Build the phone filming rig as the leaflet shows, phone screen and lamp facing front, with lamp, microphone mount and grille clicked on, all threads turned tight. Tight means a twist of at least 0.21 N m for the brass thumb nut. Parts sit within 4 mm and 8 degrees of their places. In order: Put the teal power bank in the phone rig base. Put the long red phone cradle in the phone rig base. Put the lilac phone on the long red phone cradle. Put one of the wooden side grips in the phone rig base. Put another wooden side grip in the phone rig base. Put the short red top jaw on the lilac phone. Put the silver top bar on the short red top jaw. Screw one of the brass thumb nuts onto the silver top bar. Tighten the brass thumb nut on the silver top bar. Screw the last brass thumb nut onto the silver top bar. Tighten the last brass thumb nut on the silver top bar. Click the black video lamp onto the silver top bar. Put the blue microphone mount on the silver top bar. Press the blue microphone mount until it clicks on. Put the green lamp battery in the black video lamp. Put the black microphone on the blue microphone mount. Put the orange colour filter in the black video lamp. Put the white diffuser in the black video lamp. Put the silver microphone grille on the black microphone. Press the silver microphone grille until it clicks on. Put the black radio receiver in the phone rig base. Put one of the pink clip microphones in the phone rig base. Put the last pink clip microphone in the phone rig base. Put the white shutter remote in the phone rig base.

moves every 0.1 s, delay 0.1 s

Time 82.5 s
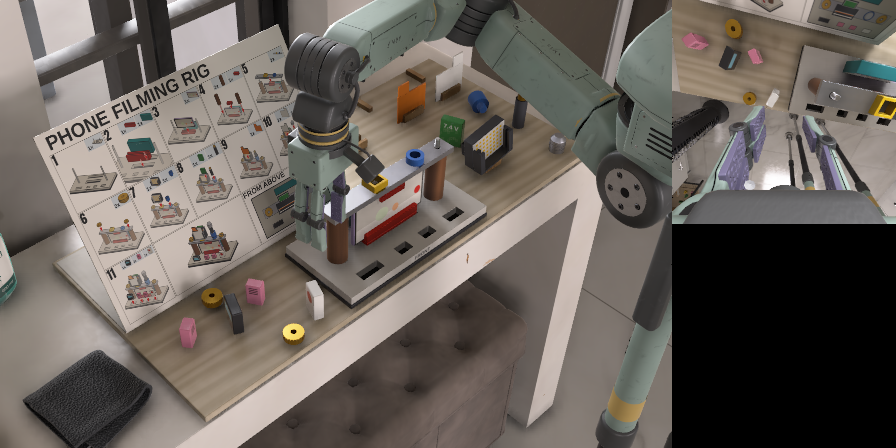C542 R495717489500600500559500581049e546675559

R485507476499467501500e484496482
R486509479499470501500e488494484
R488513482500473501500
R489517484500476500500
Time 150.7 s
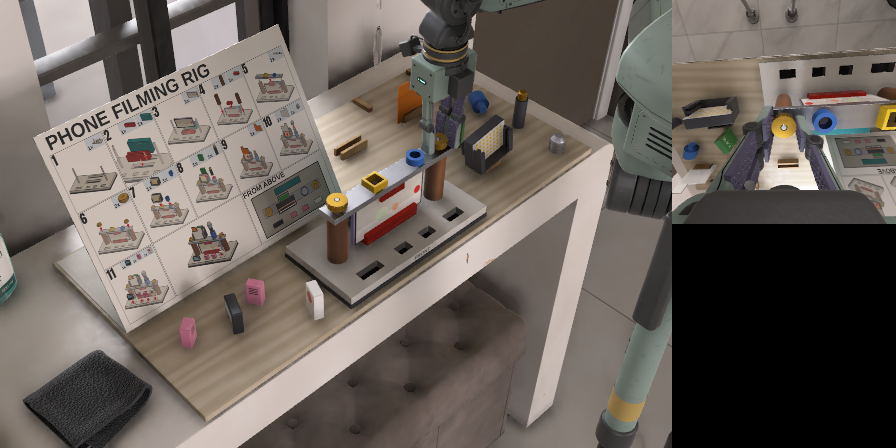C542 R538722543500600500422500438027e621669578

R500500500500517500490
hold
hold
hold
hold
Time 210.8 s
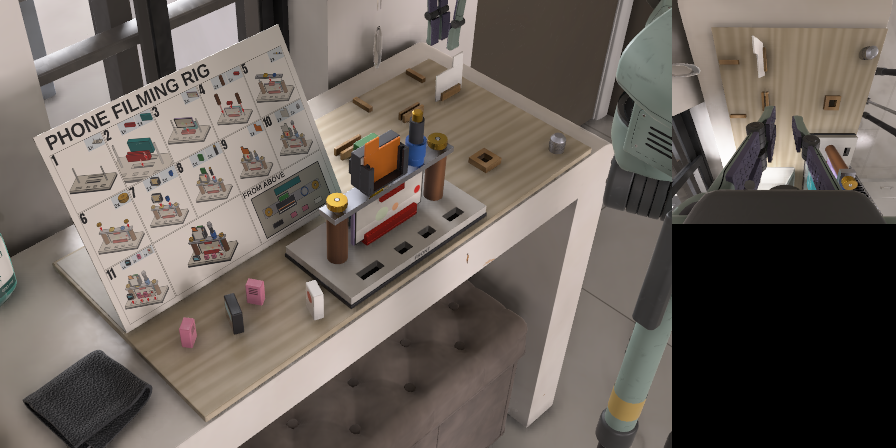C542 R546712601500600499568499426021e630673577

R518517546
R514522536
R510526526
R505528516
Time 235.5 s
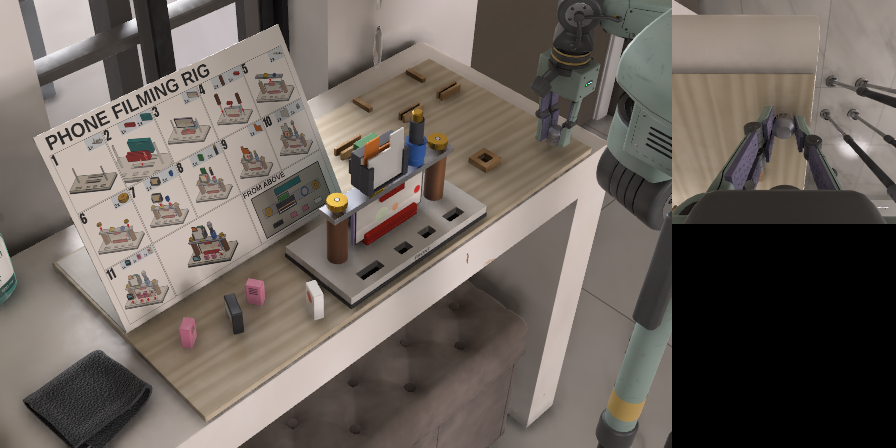C542 R592745578500600501567500426025e677690547

R466468477
R464469476
R464469476
R464468475
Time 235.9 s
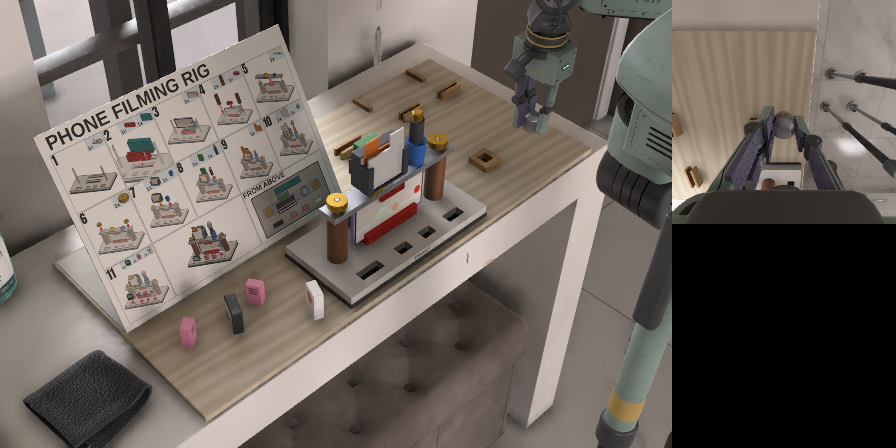C542 R578731568500600501568500426025e668680555

R463468475
R463469476
R463469476e461479518
R464469476e458487520
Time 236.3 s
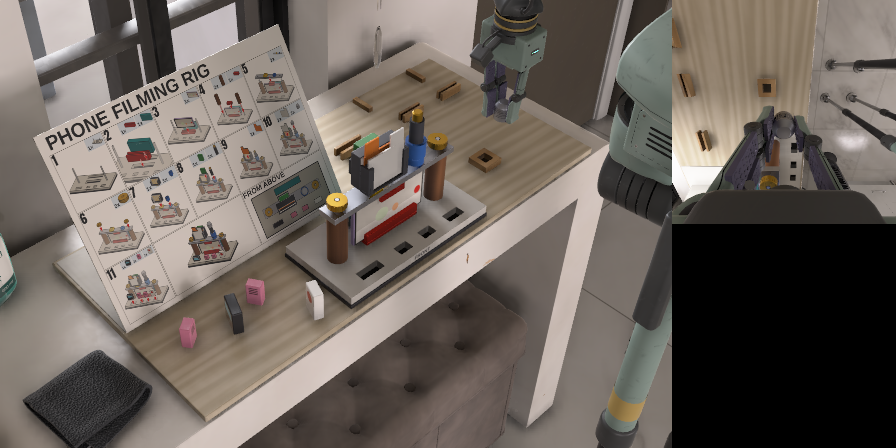C542 R563718558500600501568500426025e654668562

R464470476e457486517
R464470476499500500500e453489517
R463469475e451488514
R463469475e447493514
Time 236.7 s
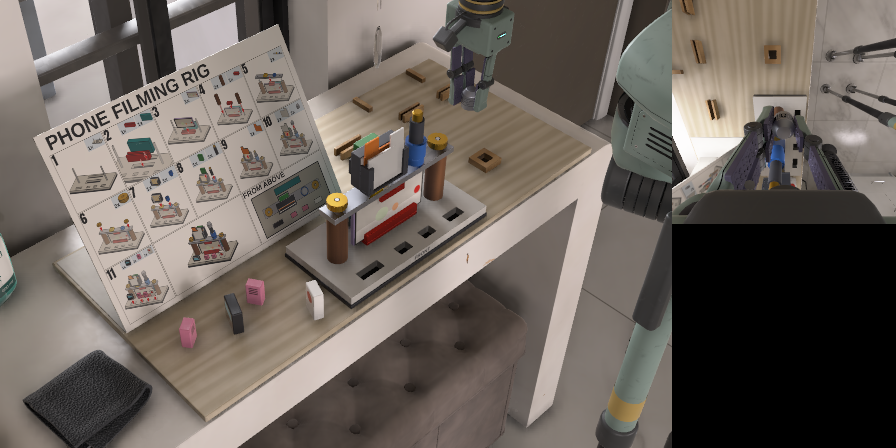C542 R548705548500600500568500426025e636662570

R465470476e450488507
R466473477e453490504
R471482480e458496503
R477493485e468500503
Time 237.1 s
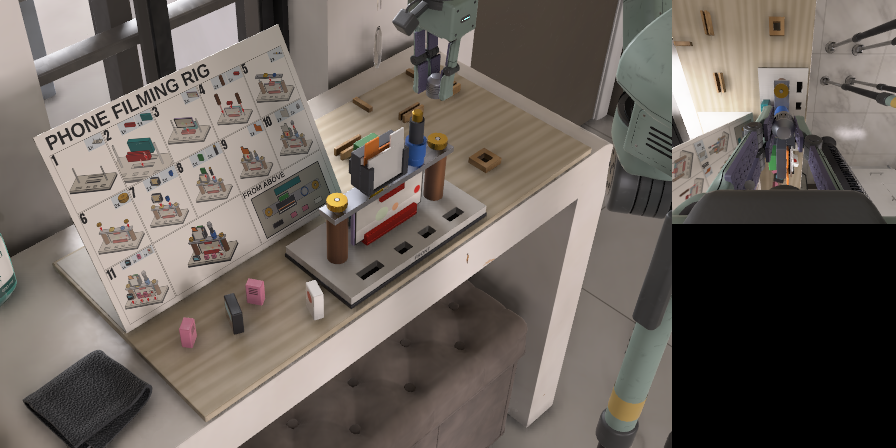C542 R533693538501600500568499426025e615657573

R487507492
R495515497
R500514500
hold
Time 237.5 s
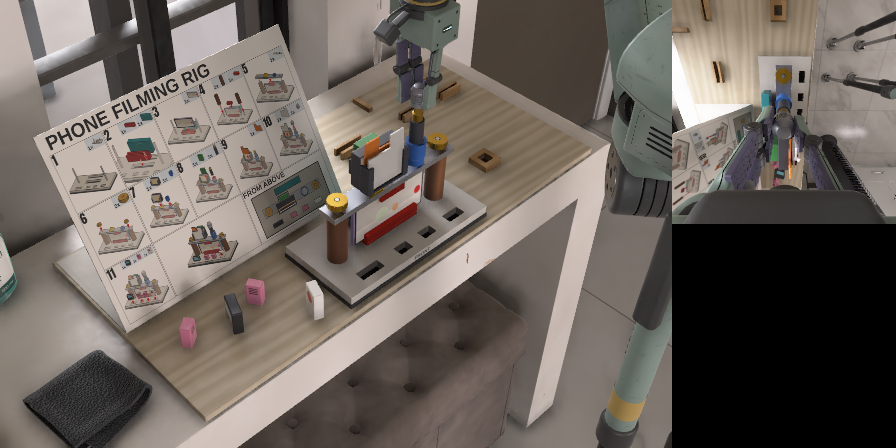C542 R528696535500600500568500426025e606658574

hold
hold
R500502499
R500504499
R500507499
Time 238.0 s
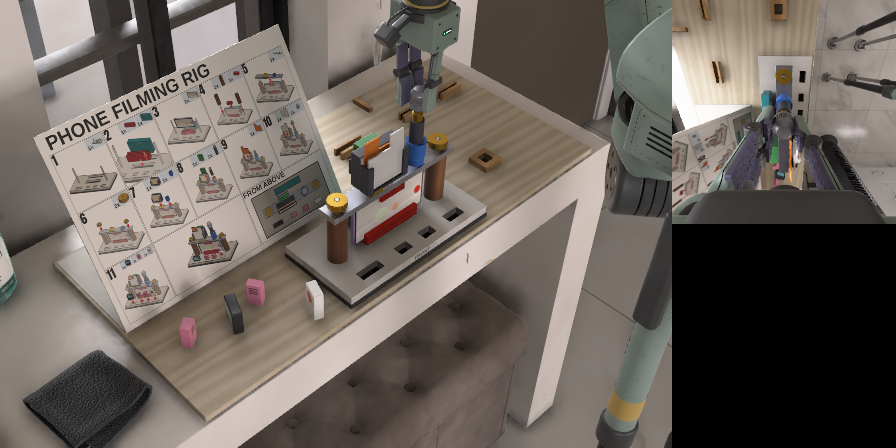C542 R529697535500600500567500426025e606658575

R500509499
R500507500
R500503500
hold
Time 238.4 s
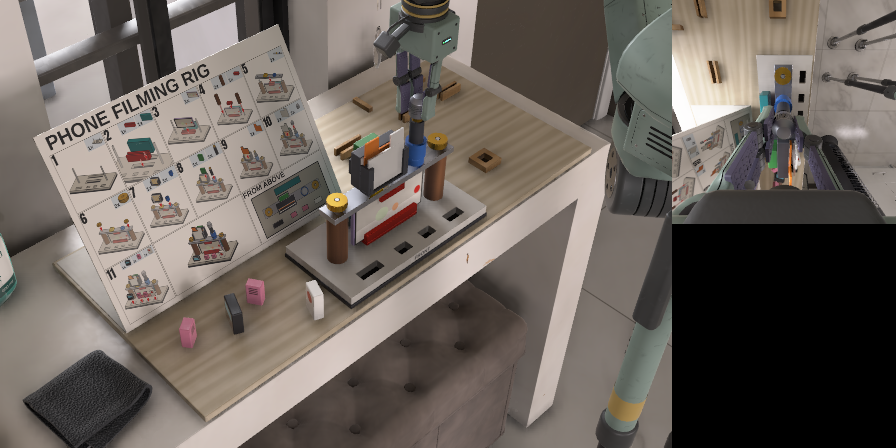C542 R529700534500600500567500426025e606660575

hold
R500504500
R500507500
R500506500
R500502500500500500512
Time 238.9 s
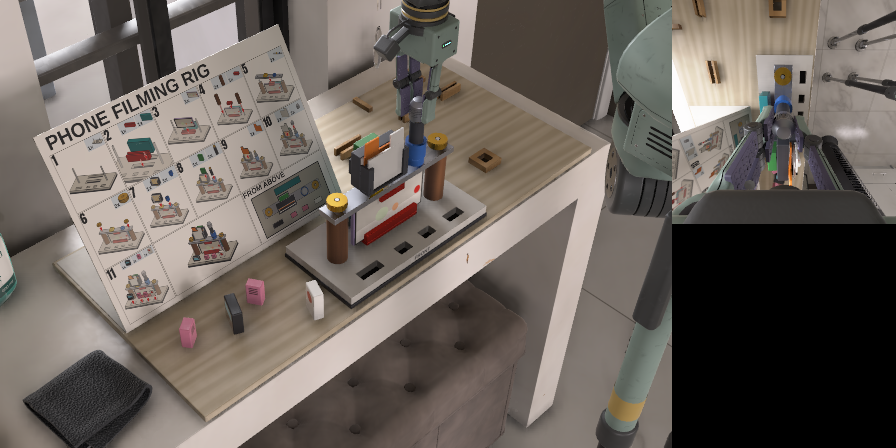C542 R529701534500600500568500426025e606660576

hold
hold
hold
hold
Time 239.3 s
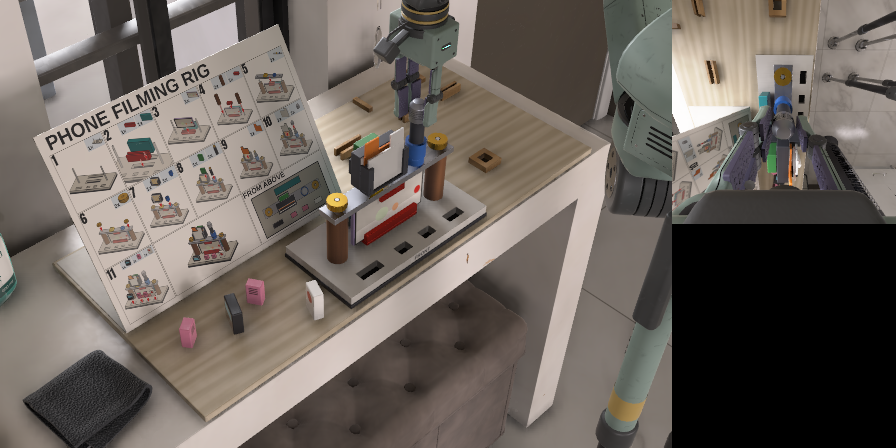C542 R529702534500600500568500426036e606660576

hold
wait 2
R500492500
R500485500
R500481500
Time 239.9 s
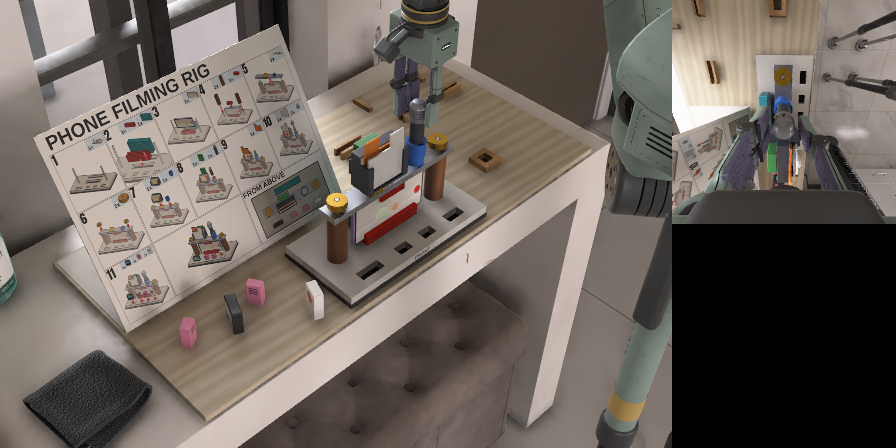C542 R529701534500600500568499426037e606660575

R500483500
R500489500
R500496500
hold
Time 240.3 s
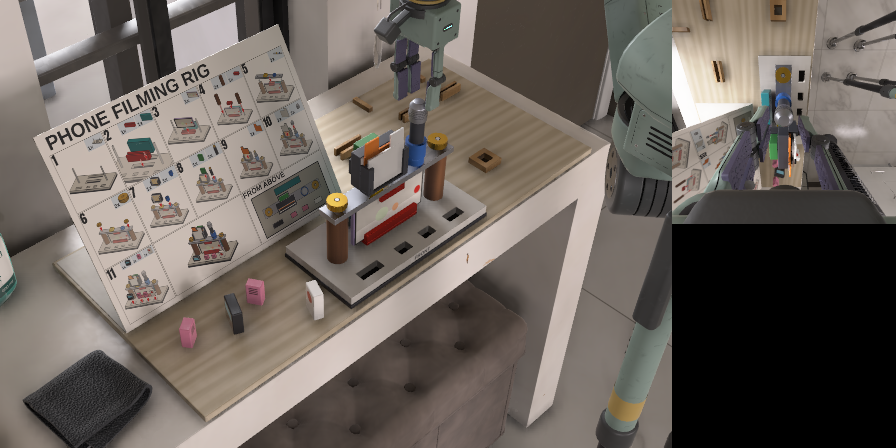C542 R529694534500600500568500426037e606657574

R500500500500500500470
R500500500
hold
hold
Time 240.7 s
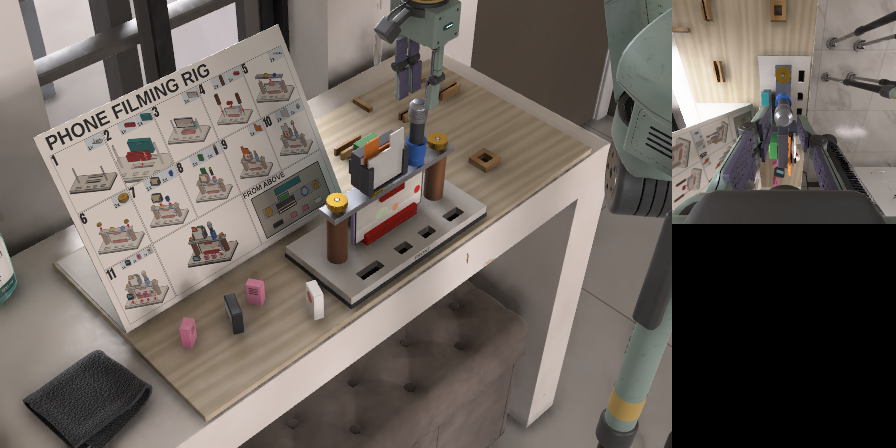C542 R529694534500600500568500426031e606657574

hold
hold
hold
hold
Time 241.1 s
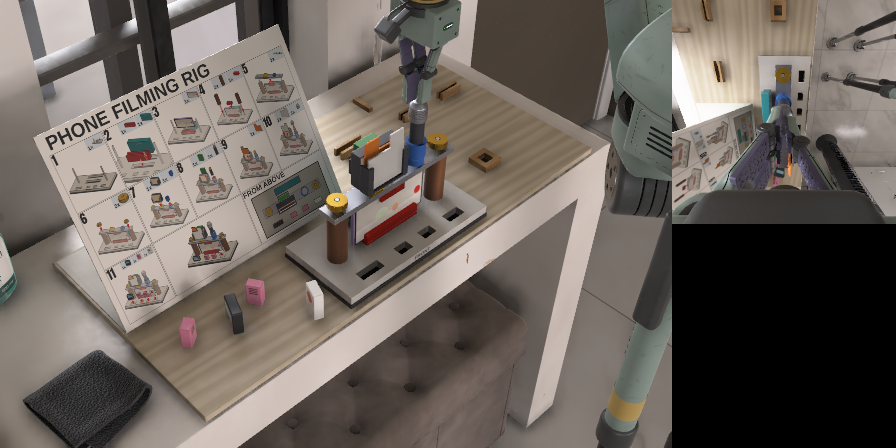C542 R529694534500600500568500426004e606657574

R500501500
R500506500
R500511500
R500514500
R500518500500500500497
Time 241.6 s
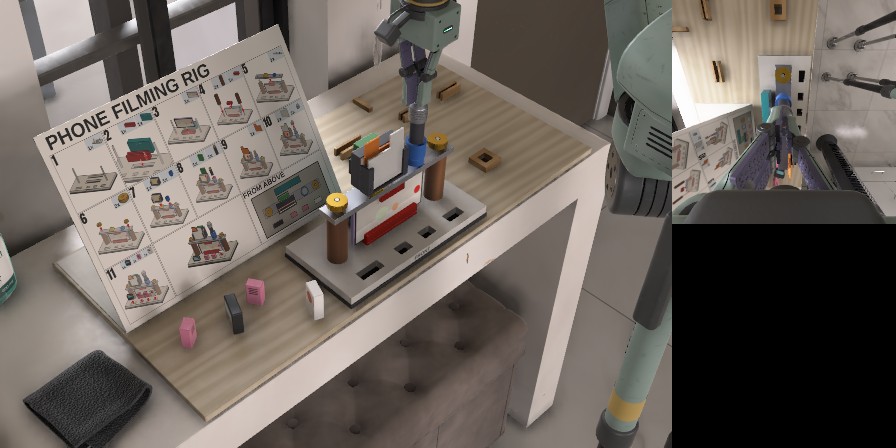C542 R529695534500600500568500426003e606658574

R499519501
hold
hold
hold
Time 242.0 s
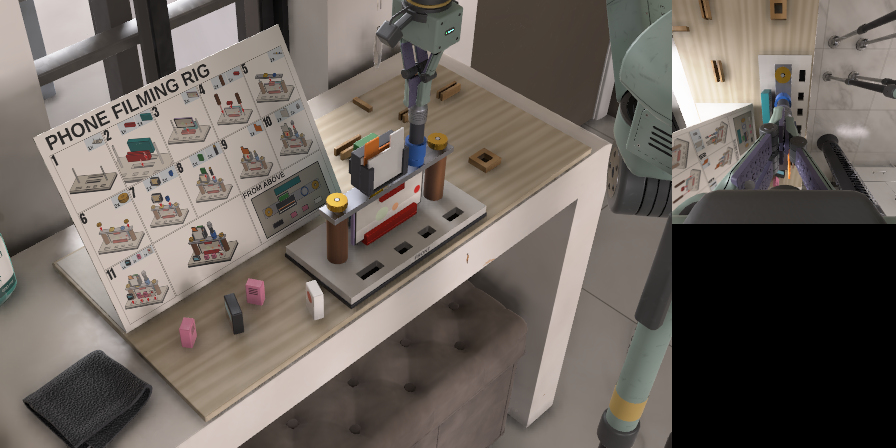C542 R529696534499600500568501426000e606658575

R499518501
hold
hold
R499509501500500499515
R499501502
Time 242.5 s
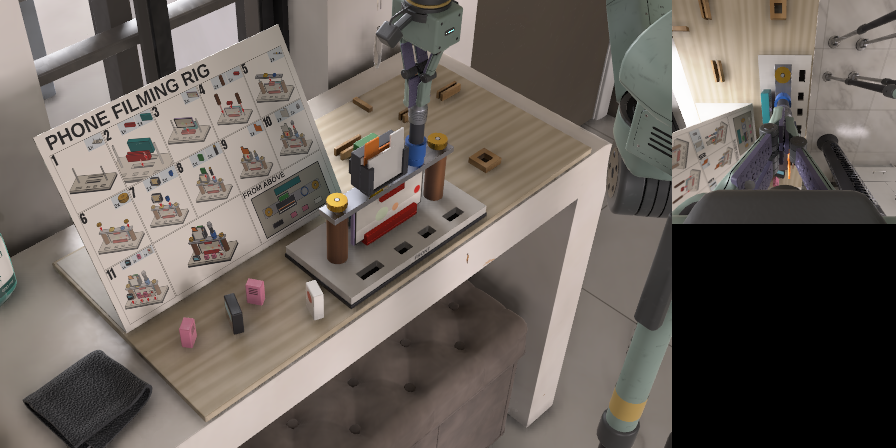C542 R529696534499600500567501426000e606658575

R499492501
R500486500
R500488500
hold
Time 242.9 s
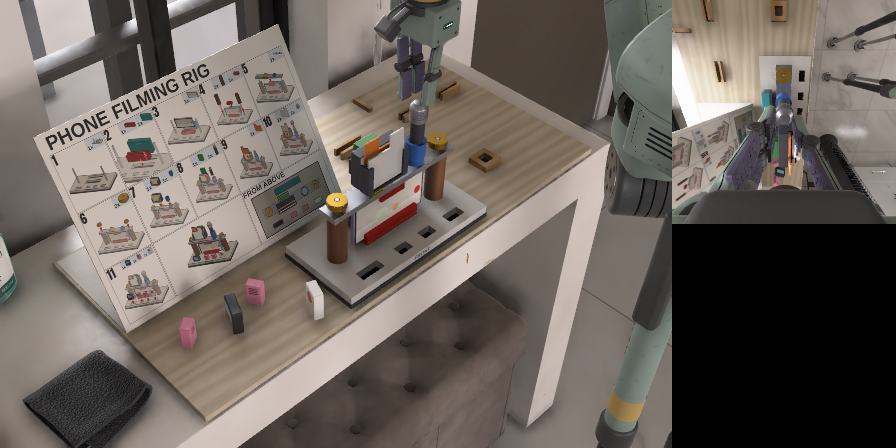C542 R529693534500600500567500426021e606657574

hold
hold
hold
hold
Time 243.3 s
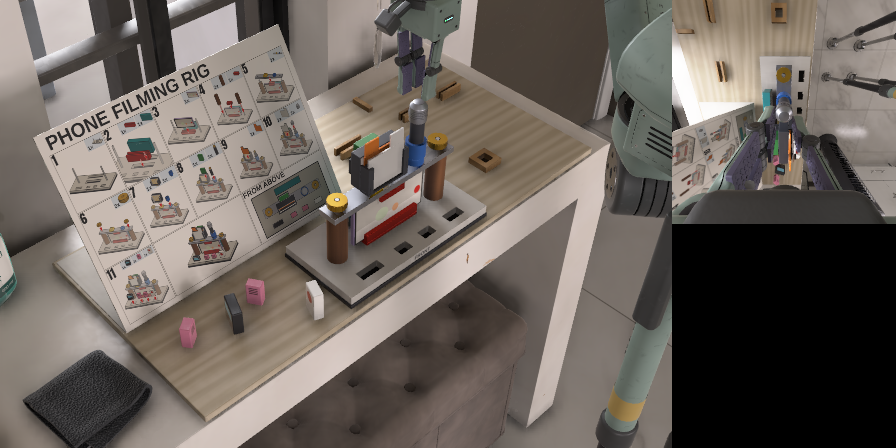C542 R529691534500600500568500426021e606656573

hold
R487498489501502499533e477501500
R474496478502505497500e456497496
R463500470503506496500e440498492
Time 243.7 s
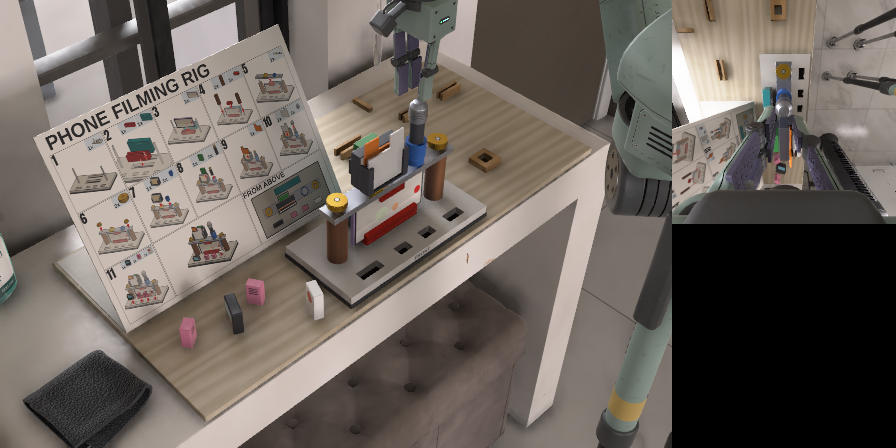C542 R526691532501600501566500425024e603657574

R459506467503506496500e440495486
R459509466503506497500e439499482
R458510465503507497500e438502478
R458511465503507496500e442501473
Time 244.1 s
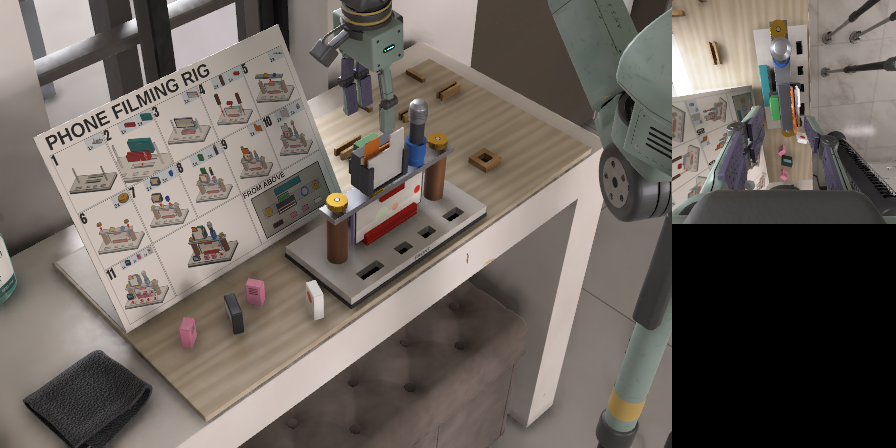C542 R509693518507600505559500419054e578655568

R457511465503507496500e446498467
R458510465503507496500
R457510465503507497500
R457510464503507497500
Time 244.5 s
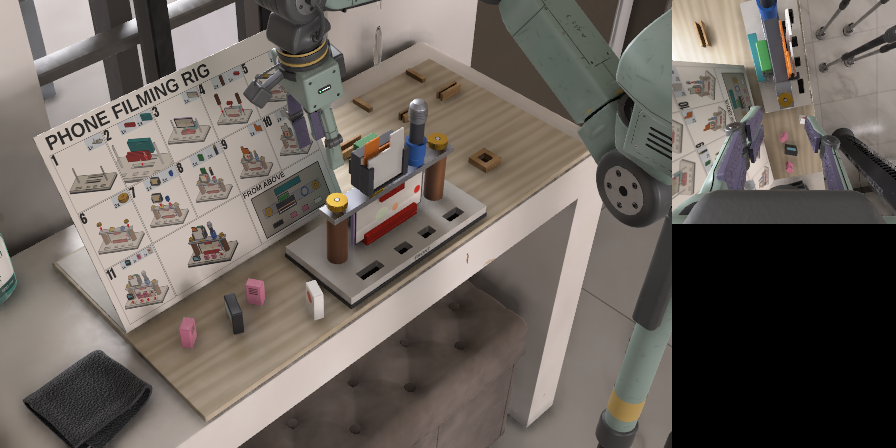C542 R492697504515599508551499414054e555655555

R457510465503506496500
R458511465502506496500
R459512466502506496500
R463516470502506497500
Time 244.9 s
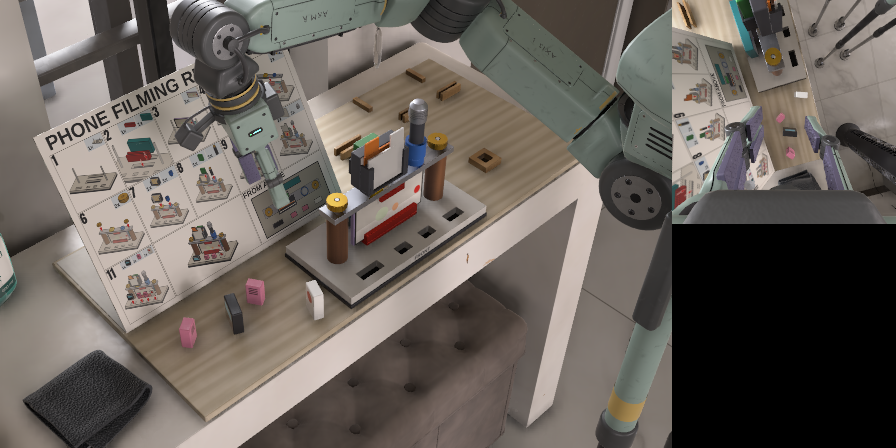C542 R474701489522597510542499409054e536658536

R470520477502505498500e477514461
R478526483501504499500e483514472
R484530488
R490536493500501500500
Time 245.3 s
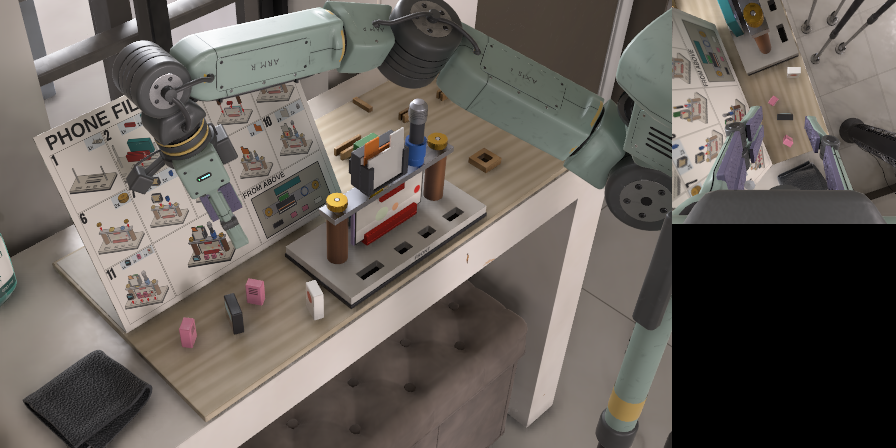C542 R463709480527596511536500407054e525665519

R495538497
R498540499
R499540501
R500537501
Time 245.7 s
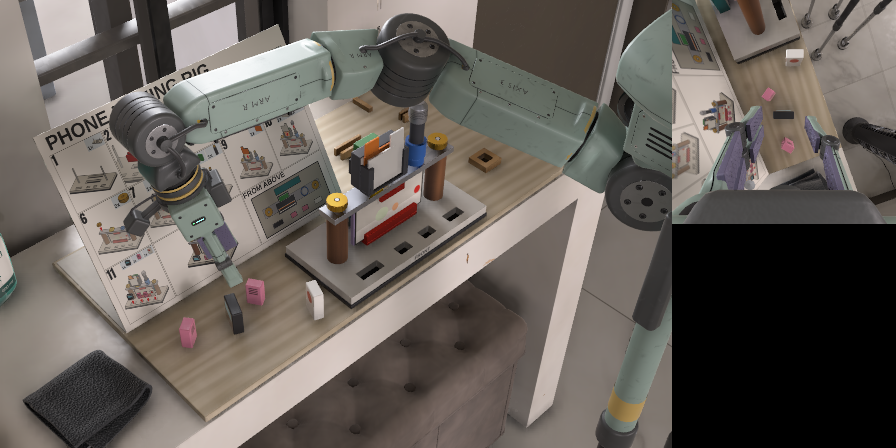C542 R461725479527596511536500407054e522672519

R500530500
R500517500500500500500
hold
R500500500
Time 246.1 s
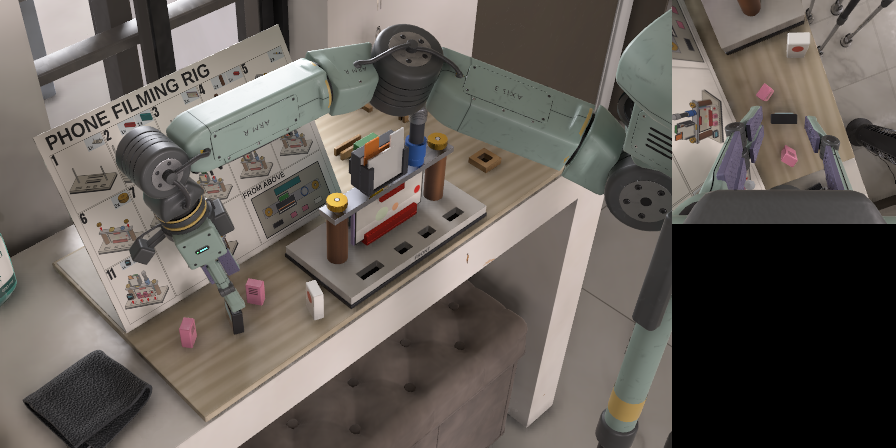C542 R461736479527596511536500407054e521677521

hold
hold
hold
R500507500
R500514500
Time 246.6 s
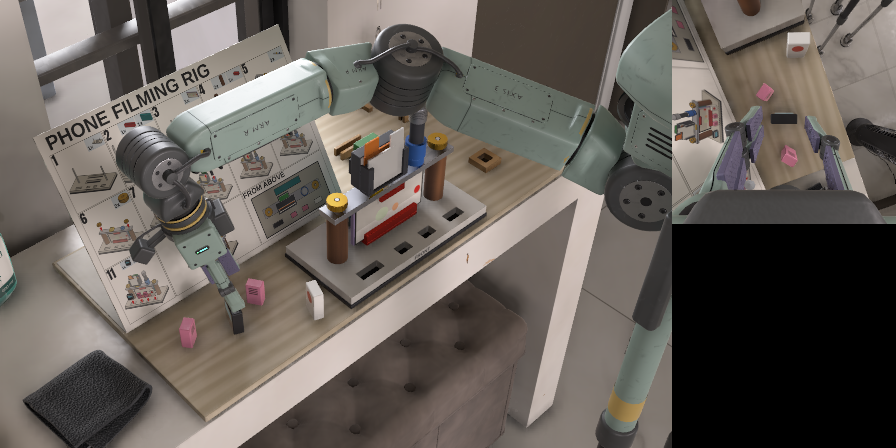C542 R461736479527596510536500407054e521677521

R500518500
R500517500
R500518500
R500517500
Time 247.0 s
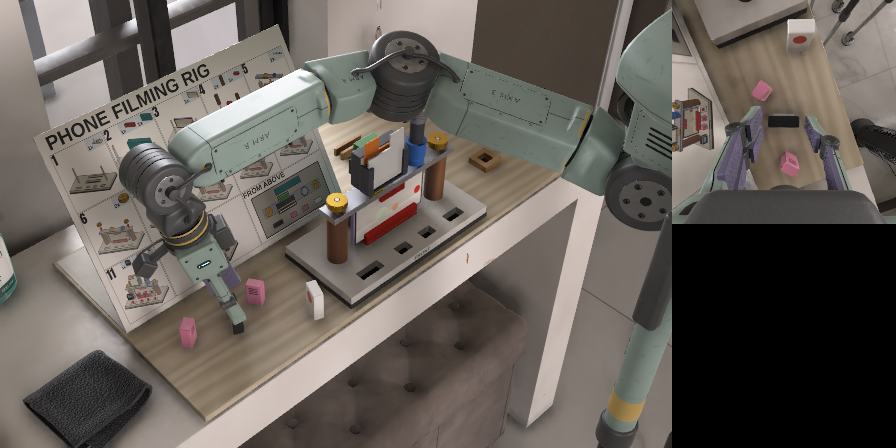C542 R461743479527596510536500407054e520680522

R500511500
hold
hold
R500500500500500500483
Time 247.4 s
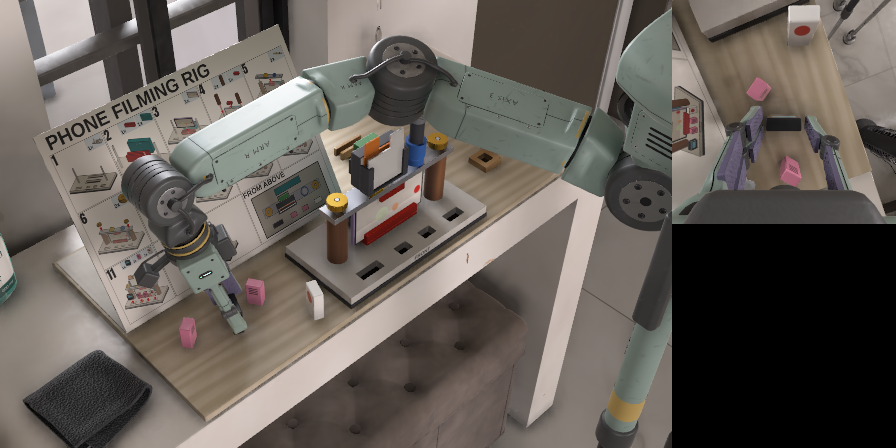C542 R461747479527596510536500407054e520683522

hold
hold
hold
hold
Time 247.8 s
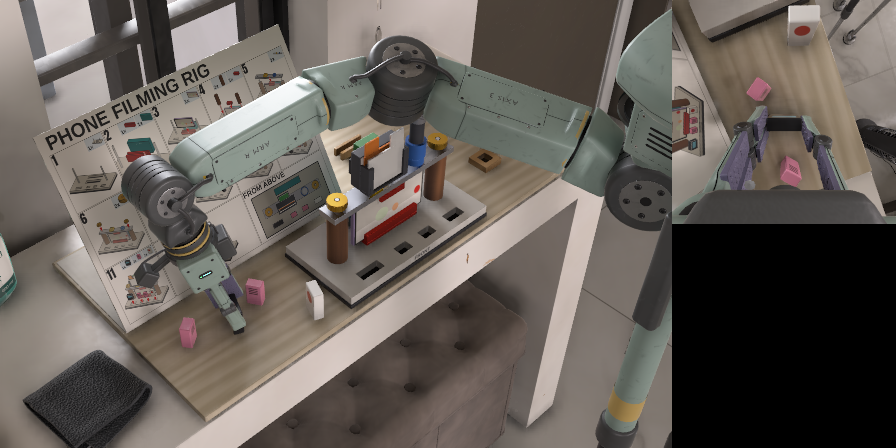C542 R461747479527596510536500407042e520683522

hold
R500500500500500500494
hold
hold
hold
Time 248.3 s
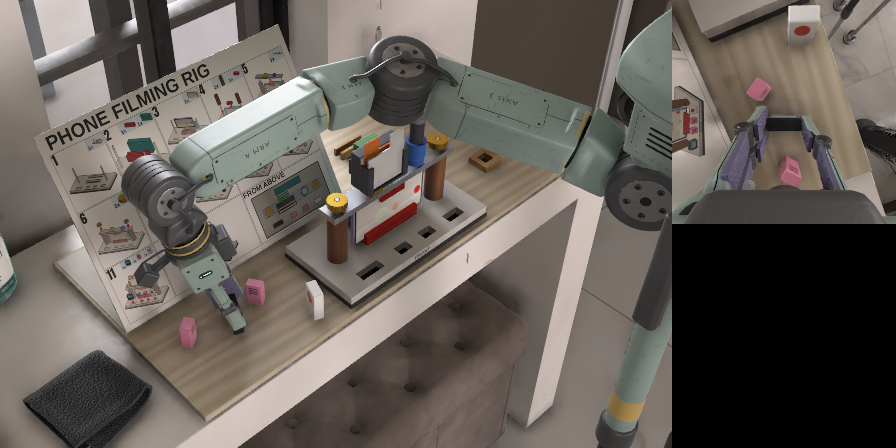C542 R461747479527596510536500407041e520683522

hold
R502486500500498500500
R505473501500495500500
R512468502500488500500
R520474503500481500500
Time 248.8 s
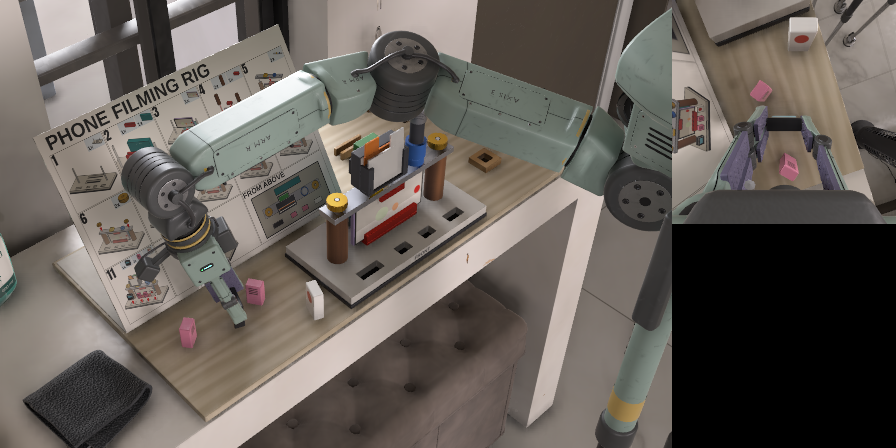C542 R462741479527596511539500408041e521680523

R526481503500475500500
R530486503500471499500
R533489504500468499500
R535492504500467499500
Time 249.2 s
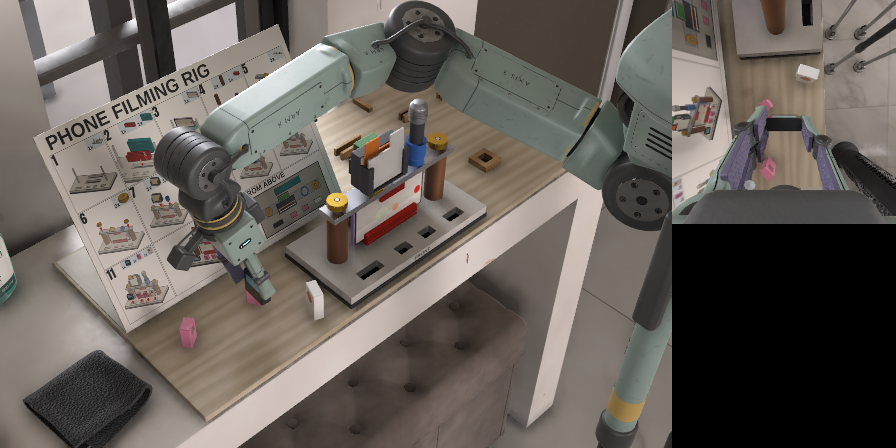C542 R472733480521596519567501426041e526672529

R535493505500467499500
R534494506500466499500
R532495509500466499500
R532496511500466499500
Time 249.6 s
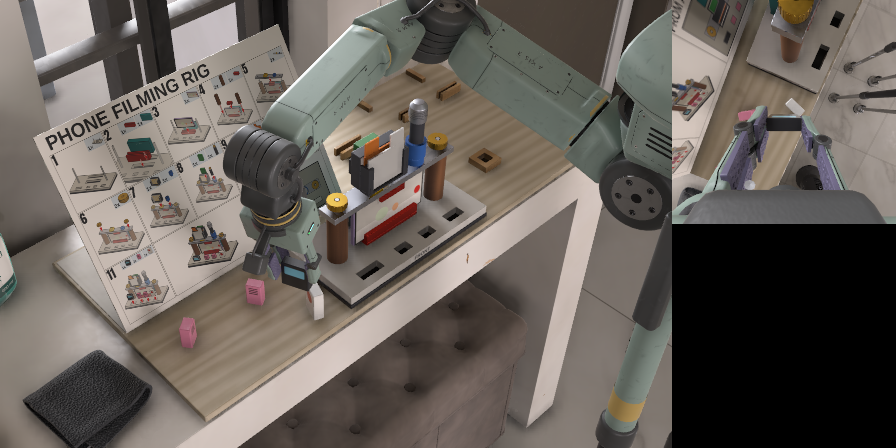C542 R485730482511596527591501459041e533667539

R530496514500466499500
R529497517500466499500
R528499521500466499500
R526500522500467499500
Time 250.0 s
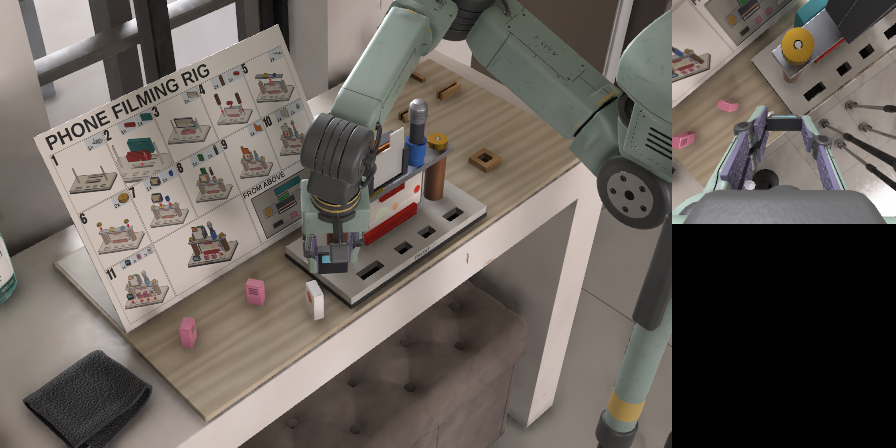C542 R499728488496596529599500514041e542666551

R523503522500469499500
R521506520501472500500
R517514516500478500500
R512520512500484499500
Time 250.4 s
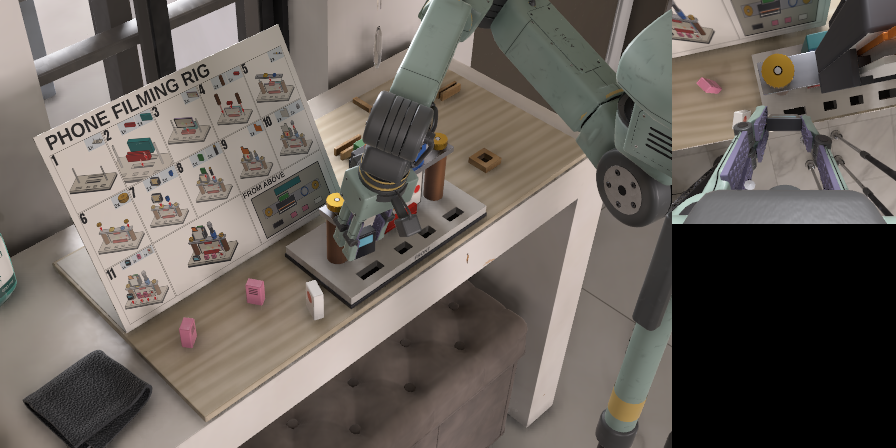C542 R509729497484596524583500555041e555670564

R506523507500491499500
R502521502
R500513500
R500505499
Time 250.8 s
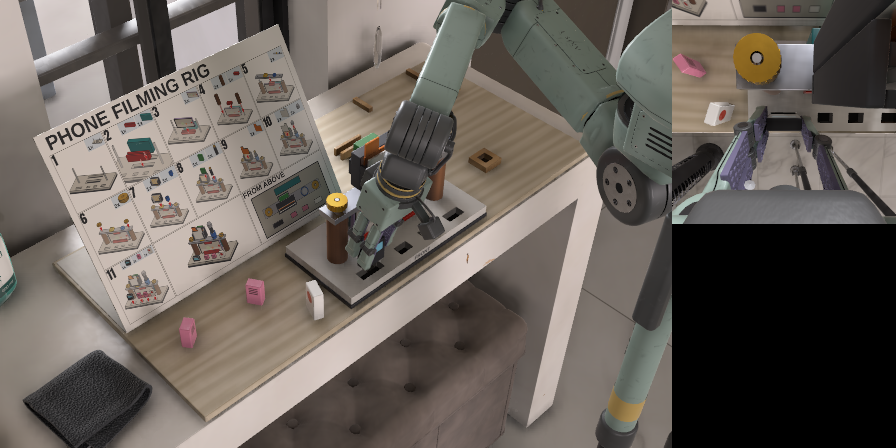C542 R512737500480596521574500568041e560676570

hold
hold
R500501500
R500503500
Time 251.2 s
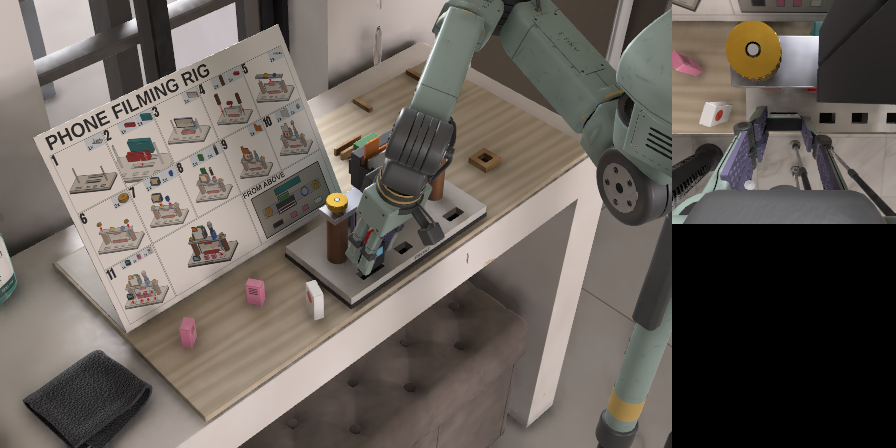C542 R512739500480596522574500567041e559676570

R500507500
R500509500
R500507500
hold
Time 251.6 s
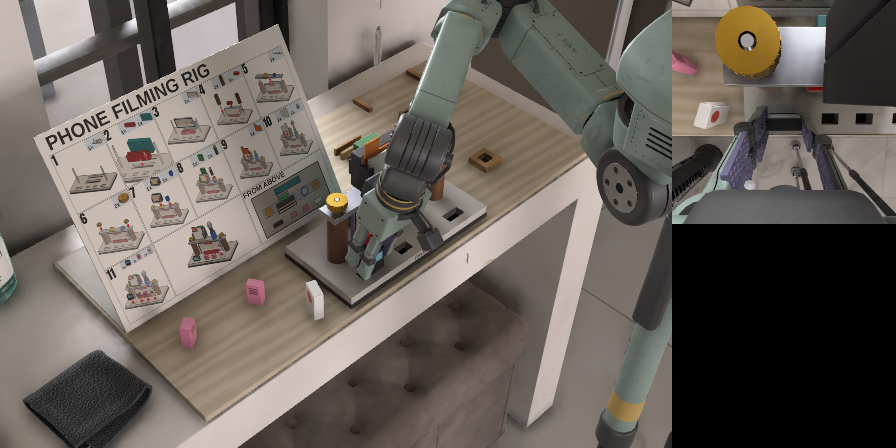C542 R512742500480596522574500567041e559677570

hold
hold
R500504500
R500508500
R500507500
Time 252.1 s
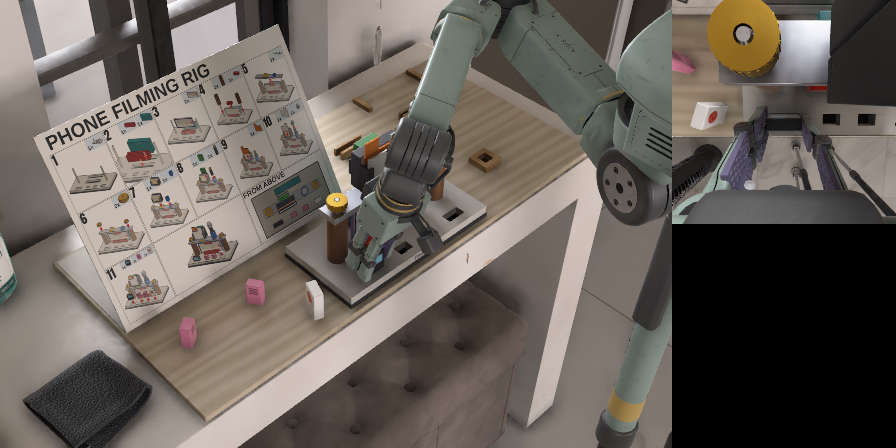C542 R512743500481596522574500567041e559678570

R500503500500500500511
R500500500
hold
hold
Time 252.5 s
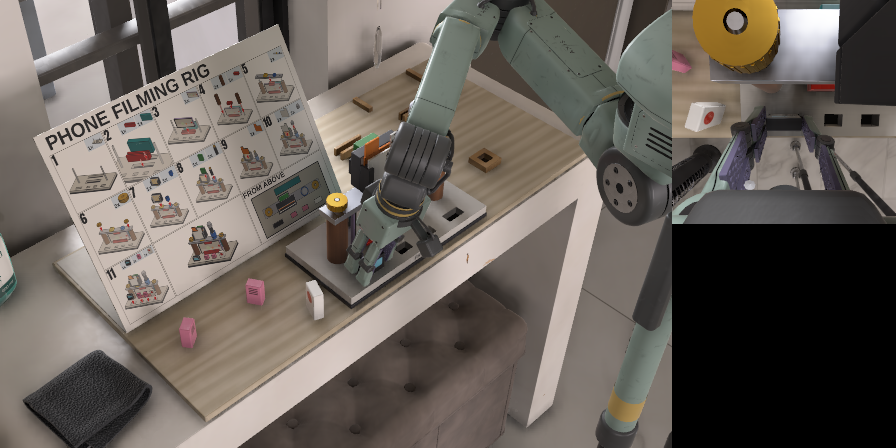C542 R512745500481596522574500567046e558678570

hold
hold
R500483500
R500467500500501500500
R499457499500504500500
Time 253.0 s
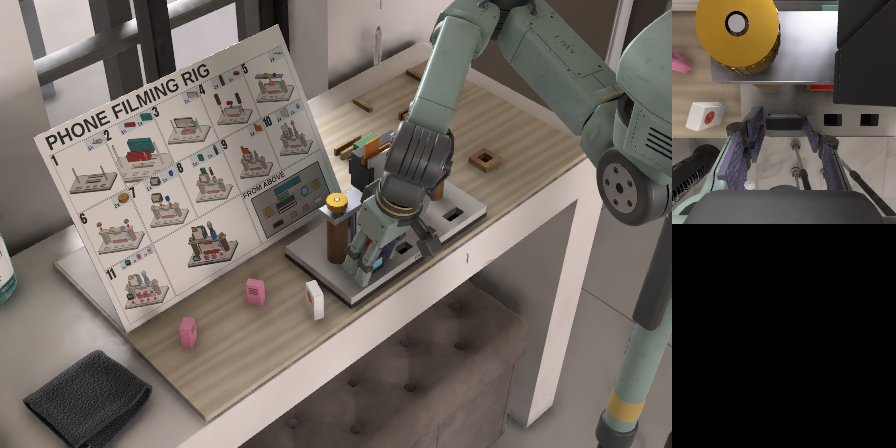C542 R512743500481596522574500567053e559677570

R497459498500508500484
R495466496500514500500
R494474494500520500500
R493482492501525500500
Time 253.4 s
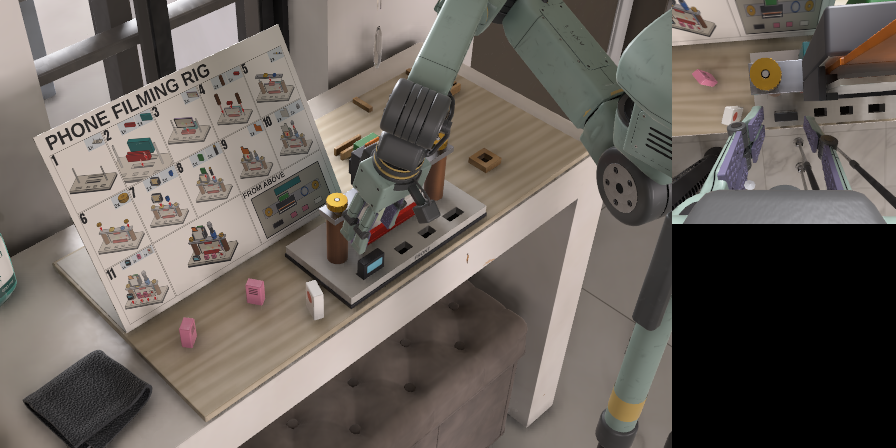C542 R511726499483596523581500559049e559669567

R492487492501528500500
R491491491500530500500
R490493491500532500500e481496482
R490495490500533500500e477505484
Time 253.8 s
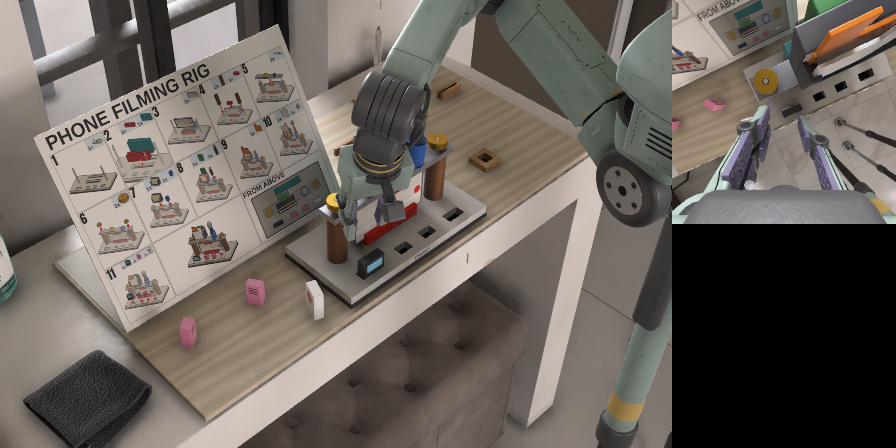C542 R508720496493596528597500525037e554661558

R490498490500534500500e480504485
R490499490500535500500
R490500490500535500500
R490500490500535501500
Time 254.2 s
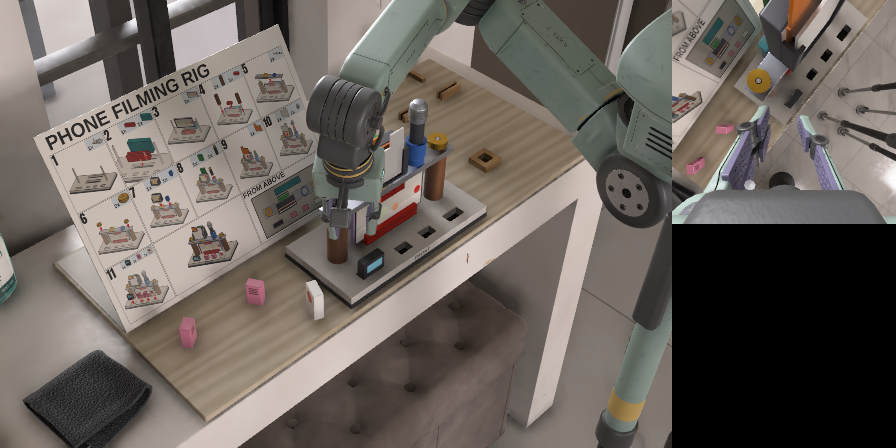C542 R504719492506596529599499483036e546661552

R489501491500536501500
R489501492500536500500e488510494
R489502493500535500500e488514497
R488502494500536500500
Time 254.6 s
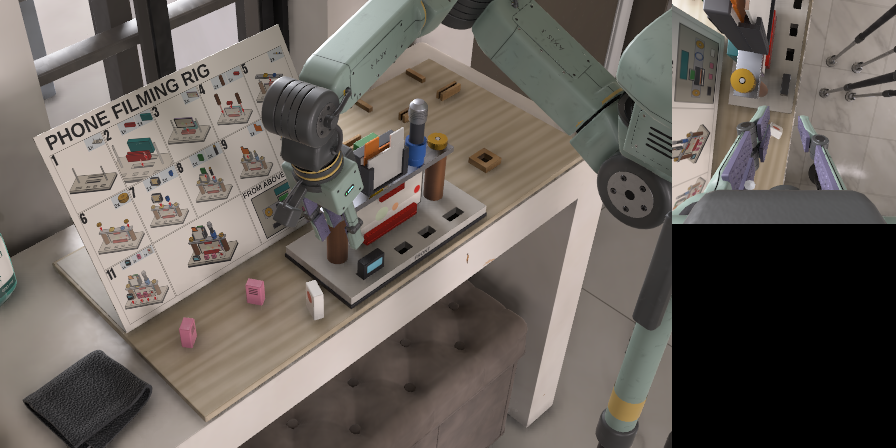C542 R500719488520596522574500432037e542661547

R488502495500535501500
R488502496500535501500
R488503497500535500500e499506503
R487503499500536500500e498513507
